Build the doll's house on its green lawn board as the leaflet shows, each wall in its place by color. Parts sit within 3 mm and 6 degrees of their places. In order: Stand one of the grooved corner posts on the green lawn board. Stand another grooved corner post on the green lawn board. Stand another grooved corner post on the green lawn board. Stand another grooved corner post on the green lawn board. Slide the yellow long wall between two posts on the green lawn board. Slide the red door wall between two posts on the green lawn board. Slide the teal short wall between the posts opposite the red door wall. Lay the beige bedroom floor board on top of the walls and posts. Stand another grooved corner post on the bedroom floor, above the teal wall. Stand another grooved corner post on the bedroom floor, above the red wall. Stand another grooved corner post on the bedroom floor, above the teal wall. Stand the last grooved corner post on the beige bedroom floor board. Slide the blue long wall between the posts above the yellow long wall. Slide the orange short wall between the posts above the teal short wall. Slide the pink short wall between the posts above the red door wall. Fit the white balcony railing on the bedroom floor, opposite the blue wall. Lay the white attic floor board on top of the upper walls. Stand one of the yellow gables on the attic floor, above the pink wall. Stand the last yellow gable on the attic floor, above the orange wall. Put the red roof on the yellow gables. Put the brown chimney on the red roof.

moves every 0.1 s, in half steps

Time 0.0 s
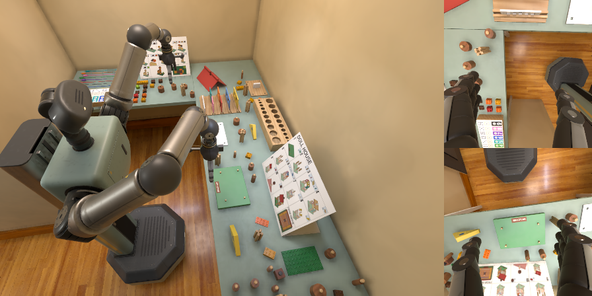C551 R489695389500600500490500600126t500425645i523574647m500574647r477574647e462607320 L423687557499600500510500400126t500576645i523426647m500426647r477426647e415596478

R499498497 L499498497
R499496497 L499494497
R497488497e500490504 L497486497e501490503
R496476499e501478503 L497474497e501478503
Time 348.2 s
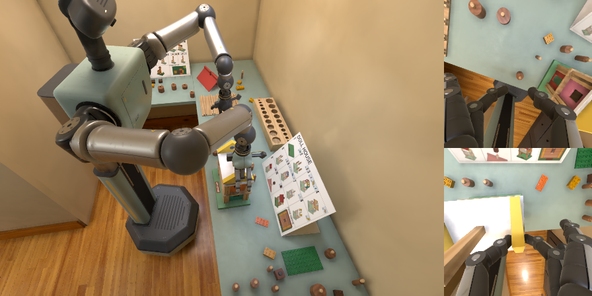C551 R521686373501600496516496401013t500484644i523578645m500515646r477578645e479584321 L506693461500600499546499411033t500526645i523399631m500476647r477398629e481590522

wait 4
Lt500505502i500501500m500495501r500502502
Lt500518505i500508506m500481504r500510509
Lt500535504i500514510m500466503r500520514
Lt500540499i500519511m500463499r500525515
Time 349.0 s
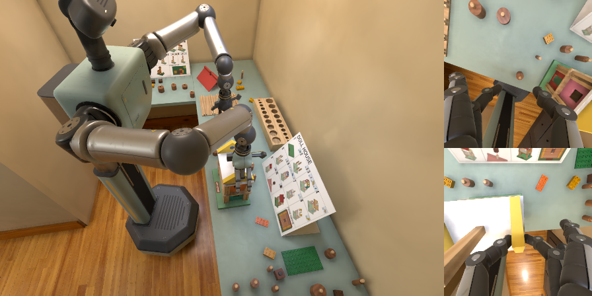C551 R521686373501600496516496401013t500484644i523578645m500515646r477578645e479584321 L506693461500600499546499411066t500541650i523410639m500457651r477406637e481590522

Lt500534495i500512506m500469496r500520510
Lm500481496
Lr500502499
Li500502500m500497499
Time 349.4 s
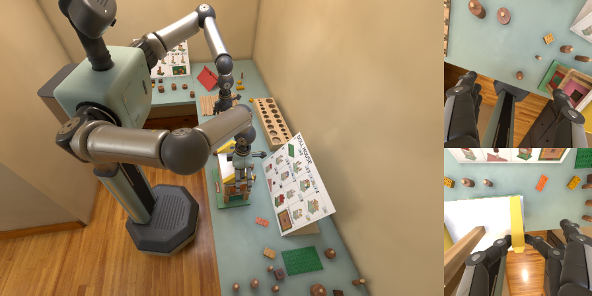C551 R521686373501600496516496401013t500484644i523578645m500515646r477578645e479584321 L506693461500600499546499411126t500572646i523424646m500428647r477427648e481590522

Rt500517493m500472486 Lt500501499i500504500m500500499r500500499
Rt500507497m500488495 Lt500497500i500507501m500504500r500504500
Rt500499500m500500501 Lt500493500i500508500m500507500r500507500
Rm500501500 Lt500491500i500509500m500509500r500509500
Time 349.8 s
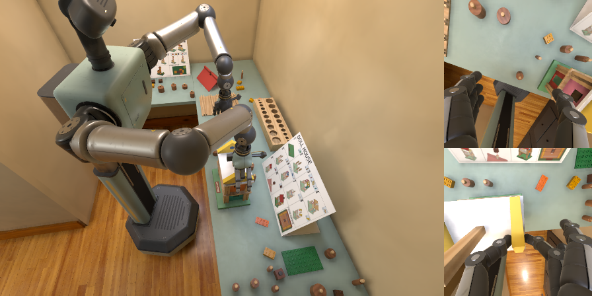C551 R521686373501600496516496401016t500482645i523578645m500516647r477578645e479584321 L506693461500600499546499411119t500569646i523432647m500432647r477432647e481590522

Lt500490500i500510500m500510500r500510500
Rt500499500m500500499 Lt500492500i500510500m500511500r500511500
Rt500498500m500501500 Lt500493500i500511500m500511500r500511500
Rt500493500i500506497m500506500r500506497 Lt500494499i500511500m500511500r500511500
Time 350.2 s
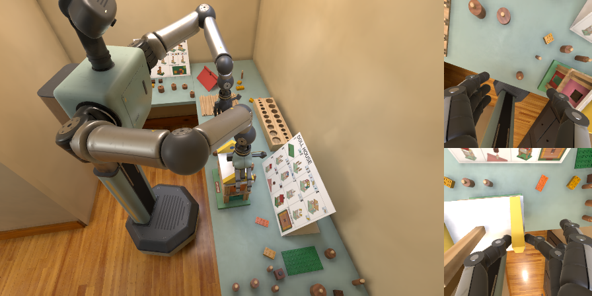C551 R521686373501600496516496401020t500481645i523578645m500518647r477578645e479584321 L506693461500600499546499411096t500559646i523446647m500446647r477446647e481590522

Rt500492500i500514492m500508499r500514492 Lt500494499i500511500m500511500r500511500
Rt500494500i500516490m500505499r500514492 Lt500493499i500511500m500511500r500511500
Rt500498500i500513491m500502500r500513491 Lt500492500i500511500m500511500r500511500
Ri500510493r500512491 Lt500491500i500511500m500511500r500511500
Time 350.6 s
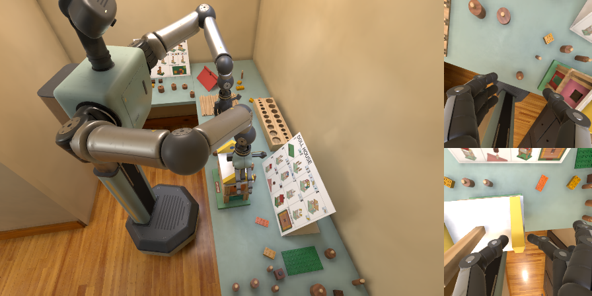C551 R521686373501600496516496401032t500474645i523594635m500524646r477594636e479584321 L506693461500600499546499411075t500552645i523459647m500459647r477459647e481590522

Ri500507495r500509493 Lt500490500i500511500m500512500r500512500
Ri500505496r500506495 Lt500490500i500512500m500512500r500512500
Ri500504497 Lt500490500i500511500m500511500r500511500
Lt500491500i500505500m500505500r500505500
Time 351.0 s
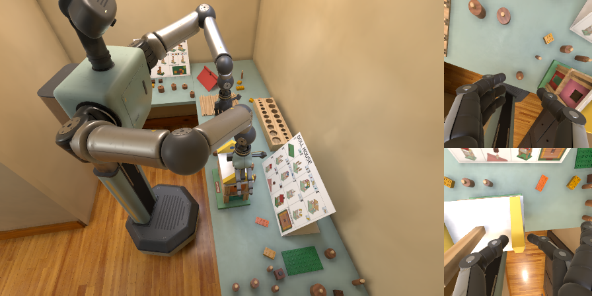C551 R521686373501600496516496401032t500474645i523601630m500524647r477602630e479584321 L506693461500600499546499411051t500541645i523472647m500472647r477472647e481590522

Rr500501499 Lt500490500i500504500m500504500r500504500
Ri500501499 Lt500489500
Lt500498499i500502499m500502499
Lt500493498i500505499m500505499r500505499
Lt500497500i500501500m500500499r500500499
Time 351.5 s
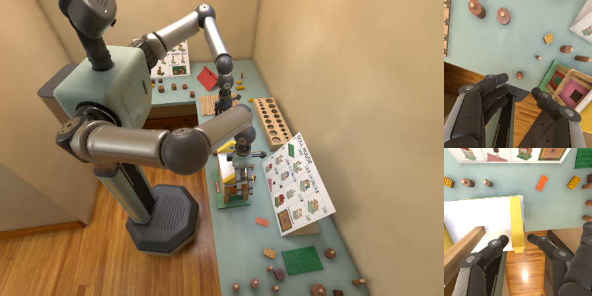C551 R521686373501600496516496401032t500474645i523603629m500524647r477602629e479584321 L506693461500600499546499411039t500532645i523475646m500476646r477476647e481590522

Lt500496500m500499500r500499500
Lt500499500i500499500m500499500r500499500
Lt500493498i500503499m500503499r500504499
Lt500498500i500499500m500499500r500499500
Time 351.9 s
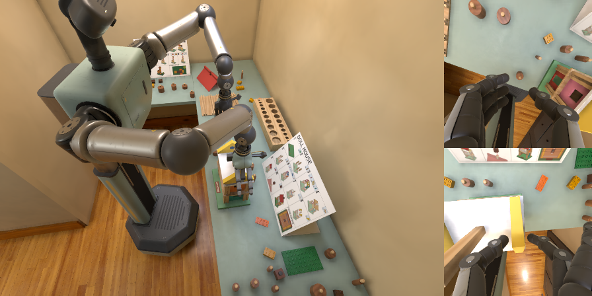C551 R521686373501600496516496401032t500474645i523603629m500524647r477602629e479584321 L506693461500600499546499411032t500527644i523477646m500477646r477477646e481590522

Lt500498500i500501500m500501500r500501500
R496496499 Lt500501501i500498501m500498501r500498501
R496474499
R494446497500502500500 Li500499500
R477450480500520498500 Lr500499500
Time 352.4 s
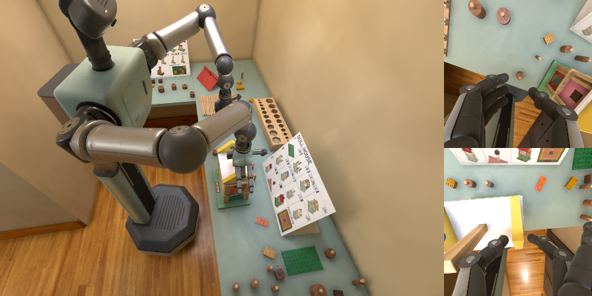C551 R521680372501600496515496401032t500474645i523603629m500524647r477602629e477581321 L506693461500600499546499411034t500527645i523475647m500475647r477476647e481590522

R456472460500544498500e471484453
R445496450502558498500e468486450
R446512448502562498500e470500450
R449520453500560500500
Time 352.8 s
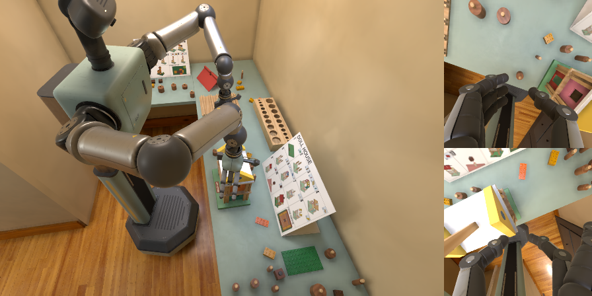C551 R510679363501600496476497403032t500474645i523603629m500524647r477602629e470579309 L506693460500600499546499411034t500527645i523475647m500475647r477475647e481590523

R452520458500560500500
R456518462500562498500
R456518462500562498500
R456516462500562498500
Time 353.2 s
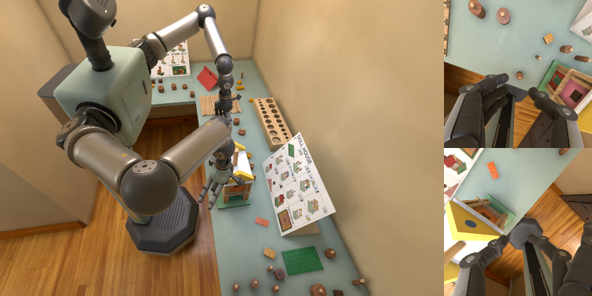C551 R502682355501600496440498420032t500474645i523603629m500524647r477602629e464584298 L506693460500600499546499411034t500527645i523475647m500475647r477475647e481590523

R456516462502562498500e470514463 L498498502
R459516463502560498500e468514462 L500506524500492500500
R459514465500560500500 L505516554500482500500
R457516467500562500500 L510524585500468500500
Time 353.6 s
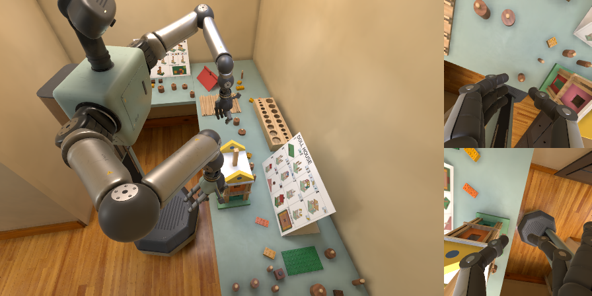C551 R492687346501600498408500461032t500475645i523603629m500524647r477602629e457588289 L507694466500600499552500414034t500527645i523475647m500475647r477475647e478592527

R461514467500562500500 L513530606500458500500
R459514467500562500500 L513534616500450500500
R459516465500562500500 L515536620500444500500e445530550
R459516465500562500500 L515536620500438498500e444526545
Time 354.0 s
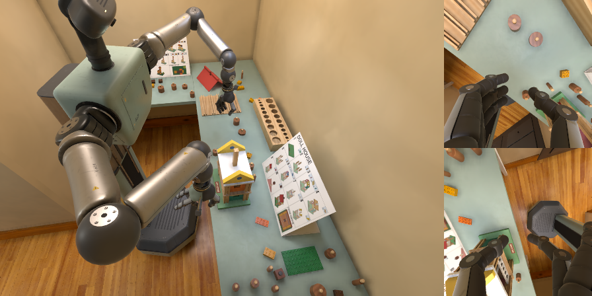C551 R484690338500600498400500508032t500475645i523603629m500524647r477602629e448593281 L510702491499600499579500439034t500527645i523475647m500475647r477475647e465599540

R459516463500560498500 L517534618500436498500e449538538
R458516463500560498500 L515534616502438500500e459540530
R458518463500562500500 L515536618502436500500e466530523
R458516463500562500500 L517534616500438498500
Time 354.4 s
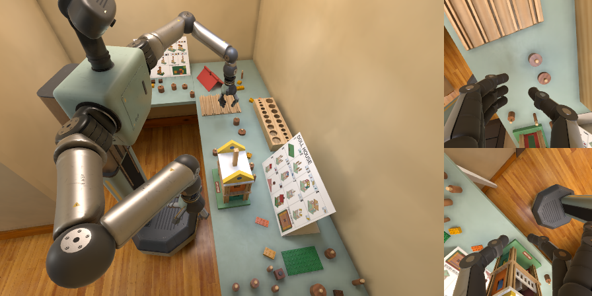C551 R475694330500600498415501552032t500475645i523603629m500524647r477602629e437598274 L514710517500600499598500483034t500527645i523475647m500475647r477475647e455606547

R456518460500560500500 L517534618500438498500
R454520458502560500500 L516534612502444500500
R452520458502560500500 L513530604502450500500
R451524455500560500500 L511526591502460498500
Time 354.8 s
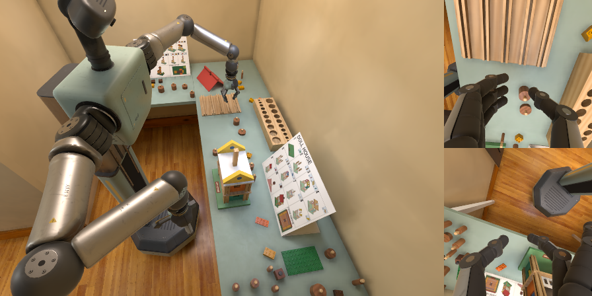C551 R466699322500600500447500585032t500475645i523603629m500524647r477602629e421605268 L517718542499600500597501525034t500527645i523475647m500475647r477475647e453610548

R451526455500556500500 L509522579500468498500
R458528463500548500500 L510518564500474500500
R468528472500536500500 L508514550502480500500
R481526483500522502500 L504510537502488498500
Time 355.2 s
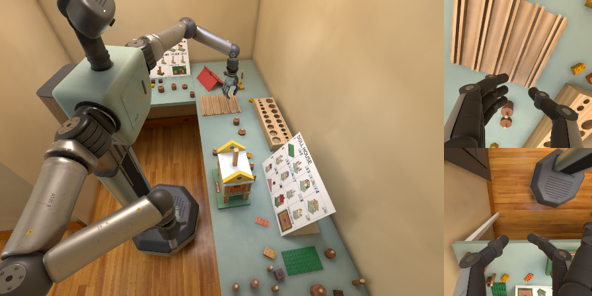C551 R457705314500600500481500598032t500475645i523603629m500524647r477602629e407611266 L519722557499600500589501545034t500527645i523475647m500475647r477475647e456613547

R489520490 L502506525500492498500
R497510495 L500502514
hold
hold
